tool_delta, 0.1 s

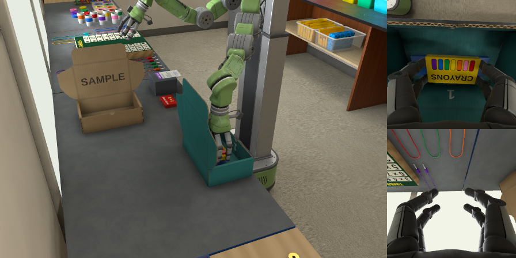R -350 551 1720, -60 77 -22, 35 1 -94, 50, tips 18 -33 147, 18 33 147, -18 33 146, -18 -33 146. L 80 723 984, -4 100 -1, 37 1 -93, 95, tips 18 58 147, 18 -53 147, -18 -54 147, -18 57 146. Base. Camera 1534, 0 55 84, 100 0 0

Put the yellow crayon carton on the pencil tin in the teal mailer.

R500500500500500500501t500500500i500501500m500500500r500500500 L500500516500500500485t500491501i500516500m500515501r500483501 B500500500
